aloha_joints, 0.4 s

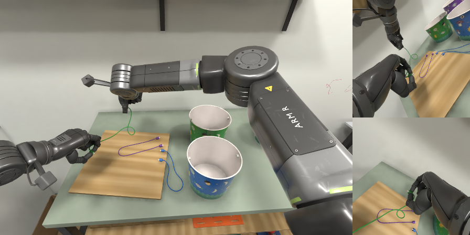R joints 108 18 -111 76 65 -64 92, 657 -79 194, 16 10 -98, 93 -35 12, 0, tips 19 36 106, 19 56 108, 7 44 63, -10 42 56, -22 42 51. L joints 95 46 -105 106 67 -18 22, 525 58 145, 27 -30 -91, -53 75 -40, 0, tips 18 -36 105, 19 -56 107, 6 -45 63, -10 -42 57, -22 -41 51. Torso joints 302. Base. Camera 92 -35 567, 72 -33 -61, -40 -92 1
[1.665, 0.811, -1.837, 1.854, 1.166, -0.307, 0.376, 0.00, 0.018, -0.036, 0.105, 0.019, -0.056, 0.107, 0.006, -0.045, 0.063, -0.010, -0.042, 0.057, -0.022, -0.041, 0.051, 1.889, 0.307, -1.942, 1.319, 1.132, -1.113, 1.597, 0.00, 0.019, 0.036, 0.106, 0.019, 0.056, 0.108, 0.007, 0.044, 0.063, -0.010, 0.042, 0.056, -0.022, 0.042, 0.051, 0.302, 0.000, 0.000, 0.000]

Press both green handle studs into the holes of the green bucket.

[1.295, 0.894, -1.339, 2.031, 0.438, -0.626, 0.985, 0.00, 0.020, -0.051, 0.097, 0.022, -0.041, 0.097, 0.006, -0.044, 0.063, -0.010, -0.042, 0.057, -0.022, -0.042, 0.051, 1.969, 0.520, -2.003, 1.771, 0.647, -1.097, 1.890, 0.00, 0.020, 0.053, 0.096, 0.023, 0.039, 0.097, 0.007, 0.045, 0.062, -0.011, 0.043, 0.055, -0.022, 0.042, 0.051, 0.303, 0.000, 0.000, 0.000]
